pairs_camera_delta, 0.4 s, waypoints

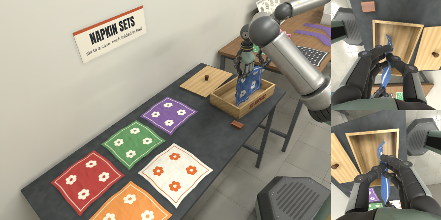R 560 -267 1340, 9 76 64, 63 46 -63, 0, tips 0 -9 145, 23 -3 146, 0 8 148, -23 -4 145. L 410 -187 1252, 9 76 65, -63 -46 63, 0, tips 0 10 145, 23 3 144, 0 -8 148, -23 2 146. Base. Camera 934, -9 -76 -64

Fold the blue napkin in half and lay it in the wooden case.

R: position x=-14 y=+8 z=+35 rotation rx=+0.1 ry=+0.0 rz=+0.0 thumb thumb_x=+0 thumb_y=+11 thumb_z=-5 index index_x=+0 index_y=-2 index_z=-1 middle middle_x=+0 middle_y=-9 middle_z=-3 ring ring_x=+0 ring_y=-2 ring_z=-1 | L: position x=-15 y=+9 z=+35 rotation rx=-0.1 ry=-0.3 rz=-0.1 thumb thumb_x=+0 thumb_y=-11 thumb_z=-6 index index_x=+0 index_y=+0 index_z=+0 middle middle_x=+0 middle_y=+10 middle_z=-4 ring ring_x=+0 ring_y=+4 ring_z=-2 | base forward=+0 left=+0 turn_left=+0.0
